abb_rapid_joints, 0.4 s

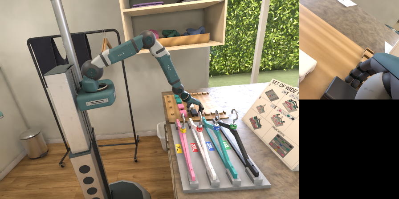R joints 2 63 96 -16 16, 667 5 31, 4 16 -99, 97 -25 0, 55, tips 15 12 124, 21 82 126, 4 82 125. Torso joints 852. Base. Camera 169 -946 603, 18 90 -39, 97 -24 -10
MoveAbsJ [1.8,62.7,95.5,-16.4,15.7], vmax, fine, tool0;
g_MoveTo 55.3;
Set_thumb [15.2,11.7,124.2];
Set_index [20.7,82.4,125.6];
Set_middle [4.2,81.6,125.1];
Set_torso [852.3];
Set_base [0.0,0.0,0.0];

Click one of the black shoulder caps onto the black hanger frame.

MoveAbsJ [1.8,62.8,95.6,-16.5,15.8], vmax, fine, tool0;
g_MoveTo 47.4;
Set_thumb [15.2,16.7,124.2];
Set_index [20.7,78.4,125.6];
Set_middle [3.6,77.7,125.0];
Set_base [-0.2,0.0,0.0];
